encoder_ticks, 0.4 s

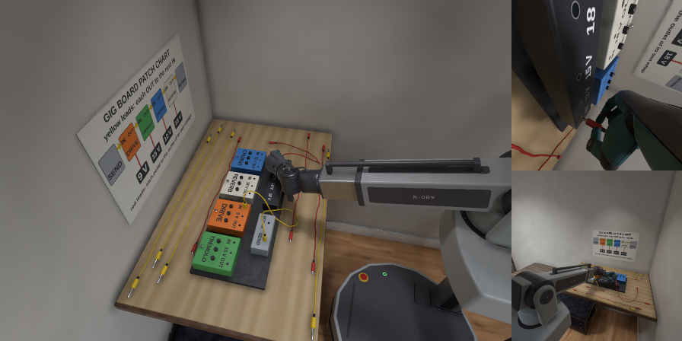R joints 2 70 84 -75 -54 17, 650 -205 100, -18 -90 -40, 98 -13 -14, 0, tips 18 38 103, 19 59 104, 7 32 70, -8 29 63, -18 31 57. Torso joints 695. Base. Camera 468 597 902, 24 -65 -72, -94 -34 -1
2069,2841,84,1197,1431,2240,0,18,38,103,19,59,104,7,32,70,-8,29,63,-18,31,57,695,0,0,2048

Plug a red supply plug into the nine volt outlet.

2069,2840,86,1202,1432,2234,0,19,46,99,21,51,99,7,32,71,-8,30,63,-16,31,58,695,0,0,2048
